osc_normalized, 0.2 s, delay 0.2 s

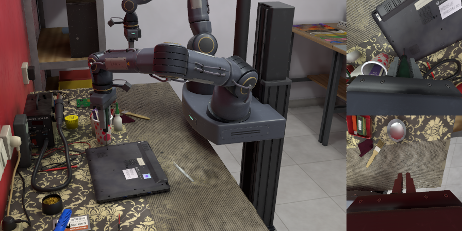R 341 -378 233, 0 0 -100, 0 -100 0, 8. L 509 114 127, 0 0 -100, 51 86 0, 26. Base. Camera 588 1452 747, -22 -89 -41, -97 23 1

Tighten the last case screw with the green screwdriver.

[0.000, 0.000, 0.000, 0.000, 0.000, 0.000, 0.84, 0.002, 0.000, 0.015, -0.002, 0.001, 0.447, 1.00, 0.000, 0.000, 0.000]
